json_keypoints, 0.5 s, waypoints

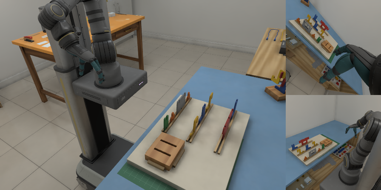R 215 -234 256, 0 0 -100, 100 0 0, 81, tips 13 -10 103, 18 89 104, 3 90 105. Base. Camera 707 -646 586, -47 68 -56, 84 54 -5
{"arm": {"points": [214.8, -234.2, 376.3, 164.7, -234.3, 256.3, 265.2, -234.3, 256.4], "thumb": [12.6, -10.3, 103.3], "index": [17.8, 89.0, 104.3], "middle": [3.4, 89.6, 105.3]}, "base": [0.0, 0.0, 0.000]}

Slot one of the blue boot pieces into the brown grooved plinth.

{"arm": {"points": [215.3, -234.5, 334.4, 165.1, -234.5, 214.4, 265.7, -234.5, 214.5]}}
